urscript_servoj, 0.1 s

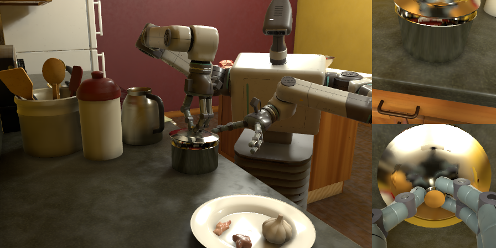R joints 146 33 -117 80 -64 89 159, 641 -163 118, 10 -5 -99, 48 88 0, 11, tips 0 -17 145, 12 9 146, -12 13 146. L joints 100 35 -77 132 -150 65 -23, 540 -82 54, 74 -58 -35, -62 -79 0, 126, tips 0 92 135, 12 -90 136, -12 -90 136. Torso joints 126. Camera 1546 141 410, -90 -33 -29, -34 94 -1
servoj([2.5416, 0.5685, -2.0481, 1.3927, -1.1207, 1.5610, 2.7676]) # right
rq_move(233) # right
set_thumb([0.000, -0.017, 0.145]) # right
set_index([0.012, 0.009, 0.146]) # right
set_middle([-0.012, 0.013, 0.146]) # right
servoj([1.7384, 0.6138, -1.3389, 2.2980, -2.6185, 1.1302, -0.4038]) # left
rq_move(0) # left
set_thumb([0.000, 0.092, 0.135]) # left
set_index([0.012, -0.090, 0.136]) # left
set_middle([-0.012, -0.090, 0.136]) # left
set_torso([0.126])

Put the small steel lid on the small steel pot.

servoj([2.5389, 0.5688, -2.0477, 1.3931, -1.1193, 1.5617, 2.7675]) # right
rq_move(255) # right
set_thumb([0.000, 0.000, 0.138]) # right
set_index([0.012, -0.003, 0.140]) # right
set_middle([-0.012, 0.000, 0.140]) # right
servoj([1.7389, 0.6133, -1.3385, 2.2993, -2.6188, 1.1324, -0.4033]) # left
